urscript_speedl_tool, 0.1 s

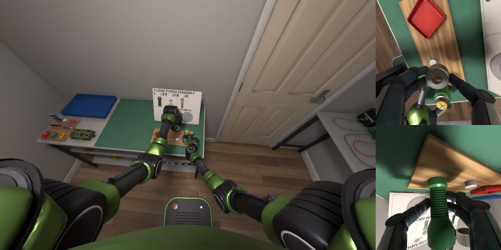R -7 904 517, -40 54 74, -88 0 -48, 24, tips 0 -21 145, 12 21 146, -12 20 146. L -83 817 543, -6 99 -13, 47 14 87, 35, tips 0 26 144, 12 -26 146, -12 -27 146. Camera 959, 0 82 57, 100 0 0

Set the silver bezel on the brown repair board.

speedl(in_tool([0.000, 0.000, 0.000, 0.00, 0.00, 0.00]), a=5) # right
rq_move(236) # right
set_thumb([0.000, 0.000, 0.000]) # right
set_index([0.000, 0.000, 0.000]) # right
set_middle([0.000, 0.000, 0.000]) # right
speedl(in_tool([0.072, 0.015, 0.198, 0.03, 0.00, -0.15]), a=5) # left
rq_move(214) # left
set_thumb([0.000, 0.000, 0.000]) # left
set_index([0.000, 0.000, 0.000]) # left
set_middle([0.000, 0.000, 0.000]) # left
